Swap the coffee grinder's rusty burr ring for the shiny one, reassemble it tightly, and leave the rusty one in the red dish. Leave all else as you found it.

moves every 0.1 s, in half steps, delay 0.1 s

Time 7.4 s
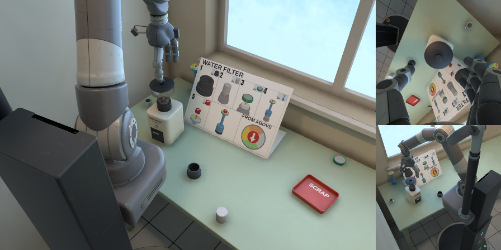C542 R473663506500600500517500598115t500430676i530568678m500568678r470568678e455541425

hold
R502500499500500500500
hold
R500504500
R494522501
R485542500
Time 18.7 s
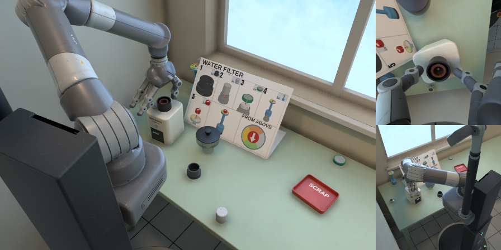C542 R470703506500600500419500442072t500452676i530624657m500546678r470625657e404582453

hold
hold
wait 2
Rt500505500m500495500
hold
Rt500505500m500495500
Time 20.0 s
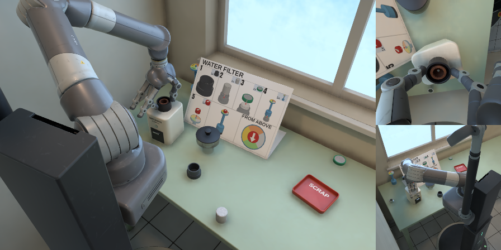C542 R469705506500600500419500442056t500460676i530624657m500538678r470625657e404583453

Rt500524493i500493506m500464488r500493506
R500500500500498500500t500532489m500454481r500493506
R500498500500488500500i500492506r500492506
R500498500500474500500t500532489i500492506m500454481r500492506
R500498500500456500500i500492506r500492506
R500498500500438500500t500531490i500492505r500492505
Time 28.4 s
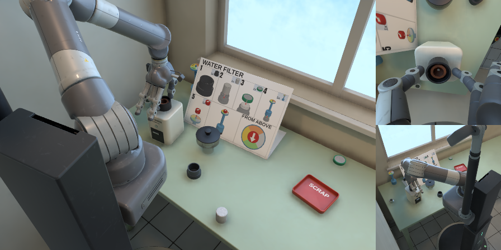C542 R469704506500600500438500421067t500454676i530621660m500544678r470624657e409578453

R502500499500528500500i500504496
R501500497i500503497
hold
hold
Rt500505500i500504496m500495500
hold
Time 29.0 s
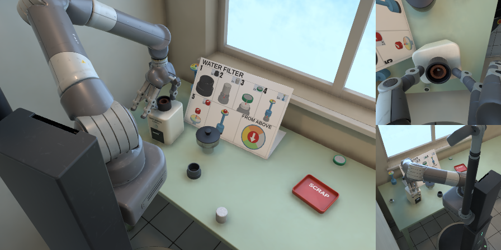C542 R469704506500600500425500434067t500454676i530620661m500544678r470624657e405582453

Rm500495500
Rt500505500m500495500
Rt500505500m500495500
Rt500500501m500499500
Rt500505499i500504497m500491498r500499502
Rt500511498i500500499m500482496r500496504
R500500500500494500500t500516496i500496503m500475493r500493506
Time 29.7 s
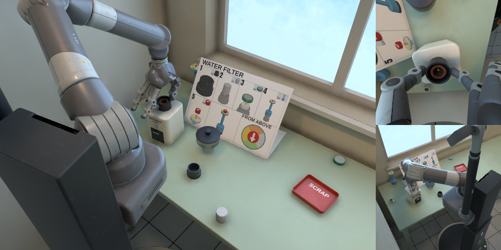C542 R469704506500600500425500434056t500459676i530620661m500538678r470625657e405581453

R500500500500474500500i500492506m500477494r500493506
R500498500500450500500t500517496i500492506m500476493r500492506
R500498500500426500500i500492506r500492506
R500498500500406500500i500492505r500492506
R500498500500398500500i500492505r500492505
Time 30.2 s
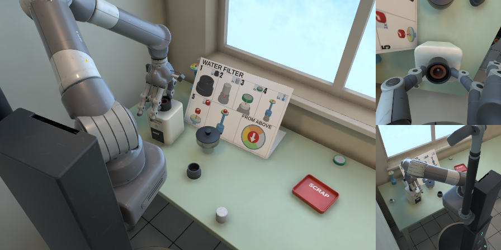C542 R469704506500600500454500411053t500461676i530612667m500537678r470615665e410577453

R500498500500398500500i500492505m500476494r500492505
R500498500500398500500i500492505r500492505
R500498500500398500500i500493504r500492505
R500498500501398502500i500496502r500492504
R500498500501398502500
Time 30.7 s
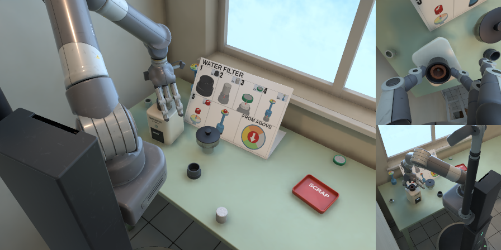C542 R469704506501600500550499414053t500461676i530601674m500537678r470603672e423567451

R500498500500398500500i500498500
R500498500500400500500i500498501r500496501
R500498500500400500500
R502498499501398502500i500497501m500475493
R500498500501398502500
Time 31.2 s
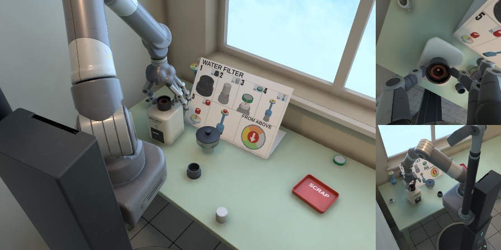C542 R469704506501600500600499495053t500461676i530597675m500537678r470595676e436560449

R500498500500398500500
R500498500500398500500
R500498500498398501500
R502498499498400501500
R500498500500400500500
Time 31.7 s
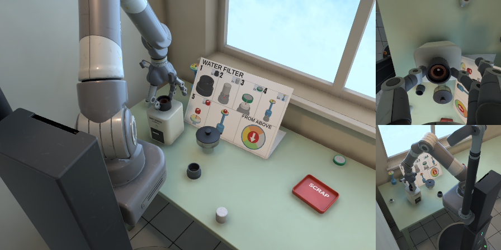C542 R469703506500600500557500582053t500461676i530594676m500537678r470594676e449557448

R500498500501398502500
R500498500501398502500
R500498500500398500500
R500498500499398498500e531500495
R500498500498398501500
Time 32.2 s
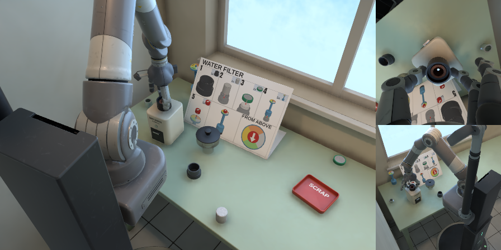C542 R469703506500600501462500593053t500461676i530594676m500537678r470594676e461556446

R500498500498398501500
R500498500500400500500
R500498500500398500500
R500498500500398500500
R500498500500398500500
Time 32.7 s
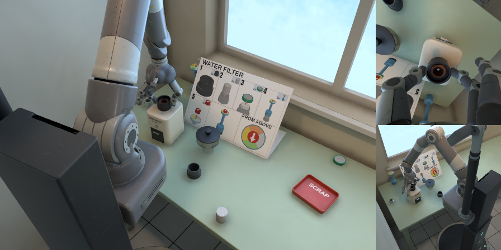C542 R469703506500600500402500518053t500461676i530594676m500537678r470594676e471557444

R500496500500398500500e528504494
R500496500500404500500
R500494500500422500500
R502494499500444500500
R500498500500472500500
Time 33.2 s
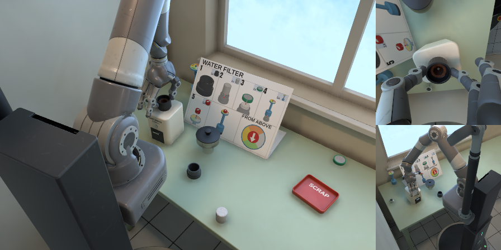C542 R469702506500600500426500433053t500461676i530594676m500537678r470594676e480558442

hold
hold
hold
R501492497
R499484498
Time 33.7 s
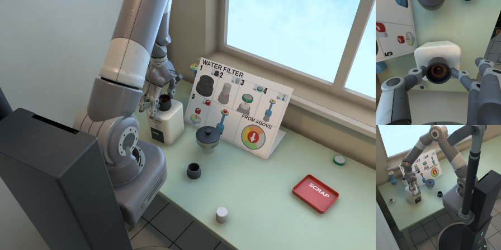C542 R469702506500600500435500424053t500461676i530594676m500537678r470594676e481559442

R500476500
R502472499
R502470499
R500472500
R498484501
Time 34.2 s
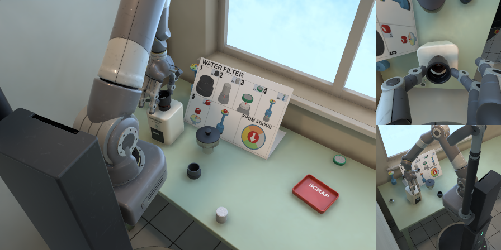C542 R470696506500600500435500424053t500461676i530594676m500537678r470594676e480555438

hold
R500500500
hold
hold
hold
R480500500500508500500
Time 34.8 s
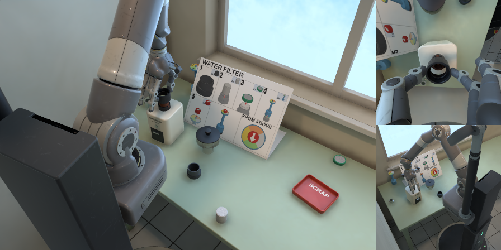C542 R469694506500600500435500424053t500461676i530594676m500537678r470594676e480554437

R456498499500520500500
R426498501500534500500
R404500500500544500500
R391500499499550498500
R384502500500554500500
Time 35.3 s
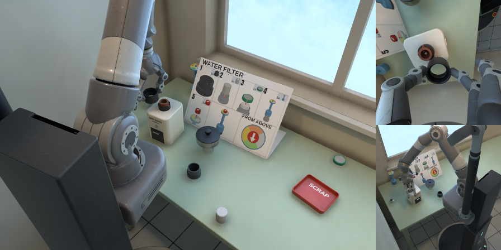C542 R454694506500600500418500443053t500461676i530594676m500537678r470594676e471553440

R384514500500554500500
R393532500500550500500
R415564500500540500500
R443592499501528502500
R471608499501516502500
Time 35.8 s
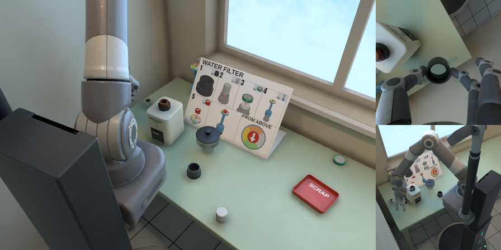C542 R425702506501600499401501487053t500461676i530594676m500537678r470594676e452558448

R491614499
R500612500
R503602501
R504578498
R502556499
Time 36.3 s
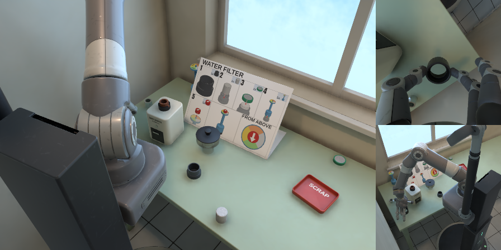C542 R420732507500600499400500494053t500461676i530594676m500537678r470594676e444577464

R502538499
R502526499
R502514499
hold
hold
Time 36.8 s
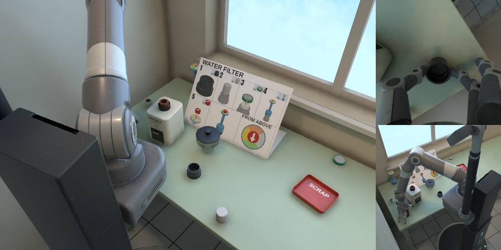C542 R420742506500600500400500494053t500461676i530594676m500537678r470594676e442585468

hold
Rt500512498m500481496
Rt500504499m500493499
Rt500499500m500501500
Rt500498500m500502500
Rt500497500m500503500
Rt500496500m500504500
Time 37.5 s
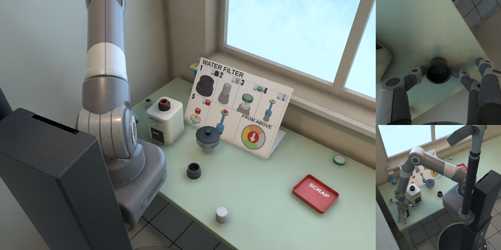C542 R421742506500600500400500494058t500459676i530594676m500540678r470594676e443585468

Rt500494500i500514493m500506500r500514493
Ri500517491m500504500r500517491
Rt500497500i500517490r500521488
Ri500516489r500515490
R500496500i500514490r500512491
R500478500i500511492r500509493
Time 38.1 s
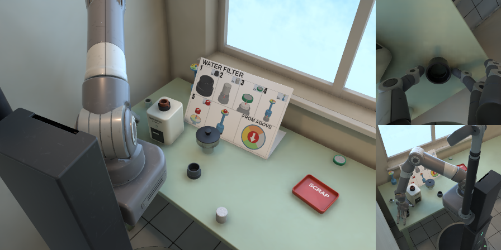C542 R421742506500600500400500494067t500454676i530613666m500544678r470615665e443585468

R500454500i500506495r500507495
R501422502
R502398499i500501499e513426453
R502384499i500503498
R504378498r500502498
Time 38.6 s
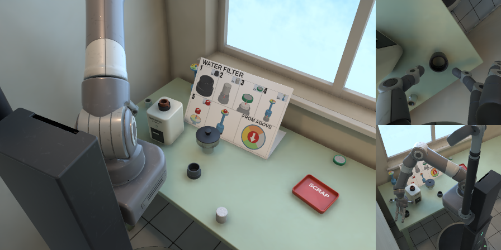C542 R421726506500600500400500494067t500454676i530622659m500544678r470624658e445572460

R522382501i500502498r500502498
R544392501
R577420502
R607450500
R620478501r500503497
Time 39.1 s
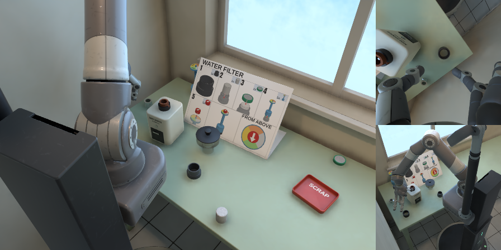C542 R431696506500600501400500494067t500454676i530625656m500544678r470623659e455554444

R623494502
R616500500
R604500499
R578500499
R550500500
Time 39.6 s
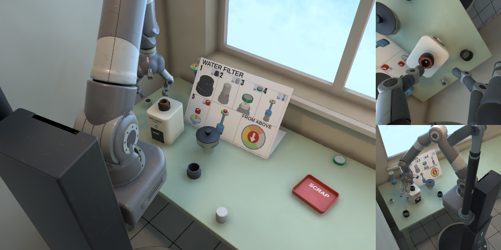C542 R463693506499600500400499494067t500454676i530625657m500544678r470622659e470552439

R524500500
hold
R500500500
hold
R500504500t500504500m500496500r500502498
R500520500t500505500m500495500
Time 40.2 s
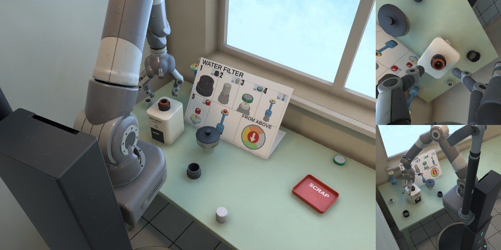C542 R469693506500600500400500494067t500454676i530625657m500544678r470622659e473553438

R498538501m500495500
R498544501t500505500m500495500
R500540500t500502500m500497500
R502522499t500507499i500496504m500490498r500501499
Rt500502500i500499501m500496500r500503497
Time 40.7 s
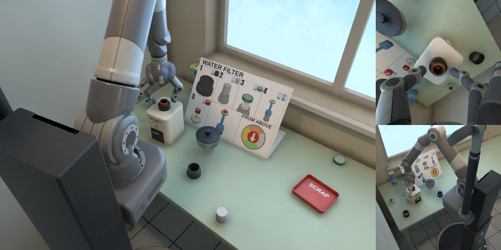C542 R469702506500600499400500494056t500459676i530625657m500538678r470621660e474557443

Rt500508499i500496504m500489498r500501499
R499500498t500499501i500502498m500503501r500505496
Rt500503501i500502498m500498501
Rt500504500m500497501r500504496
Rt500505500m500496500
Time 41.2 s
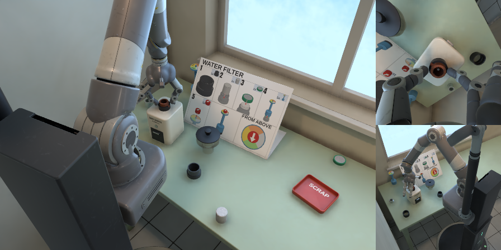C542 R469703506500600500400500494046t500463676i530624658m500532678r470623659e474558444

Rt500505500m500495500
Rt500505500m500499500
Rt500505500m500501500
Rt500505500m500501500
Rt500501499i500499501m500496499
Rt500503499i500495504m500490498r500496504
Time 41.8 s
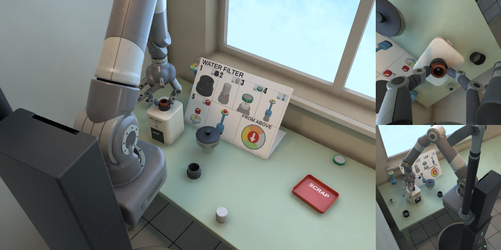C542 R469703506500600500400500494036t500471676i530625657m500530678r470624657e474558444

Rt500504498i500493506m500489497r500493506
Rt500506498i500493506m500489497r500493506
Rt500507498i500492506m500488497r500492506
R502498499t500507498i500492506r500492506
R502496499i500492506r500492506
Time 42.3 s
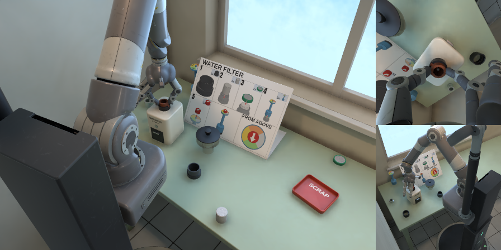C542 R469703506500600500400500494033t500471675i530616664m500527678r470616664e474558444

R500494500i500492505r500492505
R500488500i500492505r500492505
R500482500i500492505r500492505
R500478500i500492505r500492505
R500472500
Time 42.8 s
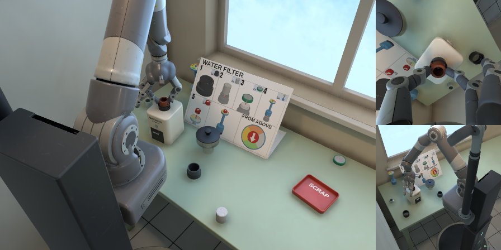C542 R469700506500600500400500494032t500471675i530604672m500527678r470604672e474556442

R500470500
R498472501
R498482501
hold
hold
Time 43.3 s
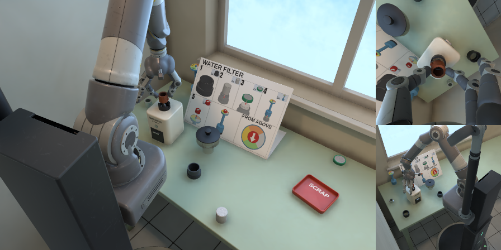C542 R469694506500600500400500494032t500471675i530599675m500527678r470600675e473553438

hold
R519500488500504500500
R539500474500506500500
R564498462500508500500
R583498449500512500500
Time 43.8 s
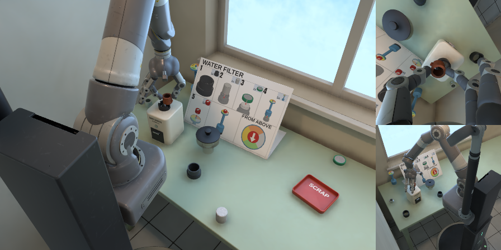C542 R475694503500600500400500497032t500471675i530599675m500527678r470600675e475552437

R594498440500514500500
R599498438500514500500
R601500437500516500500
R601500437500516500500e530492468
R601500437500514500500
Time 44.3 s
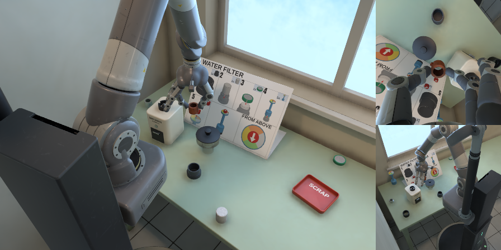C542 R502694486500600500401500511032t500471675i530599675m500527678r470600675e484549426

R599498438499514498500
R601498437499516498500
R601498437499516498500
R601500437499514498500
R600500439500514500500
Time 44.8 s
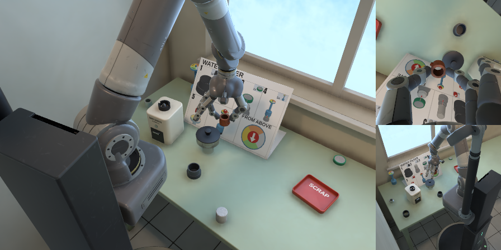C542 R530694468500600500403500525032t500471675i530599675m500527678r470600675e494548417

R599500438498516501500
R601498437499516498500
R599498438499514498500
R599498438500514500500
R599502438500516500500
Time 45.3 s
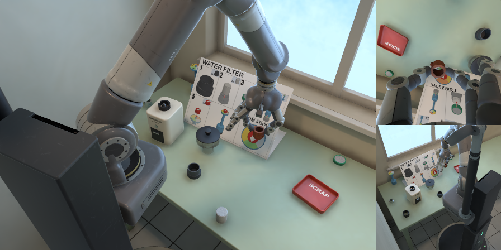C542 R559694450500600500408500539032t500471675i530599675m500527678r470600675e505552408

R602504439499516498500
R601512437499514498500
R598520438501514497500
R595532442501514497500
R591544443499514498500
